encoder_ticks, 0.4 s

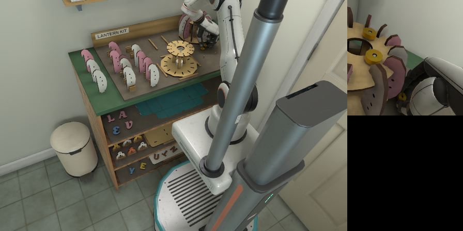R joints 17 42 84 -65 68 95, 658 -320 893, 5 -2 -100, -23 -97 1, 16, tips 21 47 176, 34 84 179, 9 84 177, -14 57 90, -30 56 81. Torso joints 533. Base. Camera -336 526 1699, 55 -37 -75, -49 -87 7
2238,2524,3003,1314,2826,3129,16,21,47,176,34,84,179,9,84,177,-14,57,90,-30,56,81,533,0,0,2048

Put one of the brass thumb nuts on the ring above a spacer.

2238,2512,3002,1316,2836,3115,1,22,58,174,33,77,176,9,81,177,-14,58,84,-29,58,76,533,0,0,2048
